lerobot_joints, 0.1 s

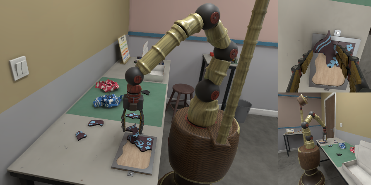R joints -27 -16 50 98 0 48 -67, 417 197 79, 0 -1 -100, -100 -8 0, 68. Torso joints 118. Base. Camera 346 977 653, 5 -90 -43, -100 -8 5
{"j1.pos": -27.2, "j2.pos": -16.2, "j3.pos": 50.5, "j4.pos": 98.0, "j5.pos": -0.5, "j6.pos": 47.8, "j7.pos": -67.1, "grip.pos": 52, "t1.pos": 118.2, "forward.pos": 0.0, "left.pos": 0.0, "turn_left.pos": 0.0}

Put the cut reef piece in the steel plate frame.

{"j1.pos": -31.9, "j2.pos": -13.4, "j3.pos": 50.5, "j4.pos": 95.6, "j5.pos": -0.2, "j6.pos": 46.9, "j7.pos": -80.0, "grip.pos": 51, "t1.pos": 118.2, "forward.pos": 0.0, "left.pos": 0.0, "turn_left.pos": 0.0}
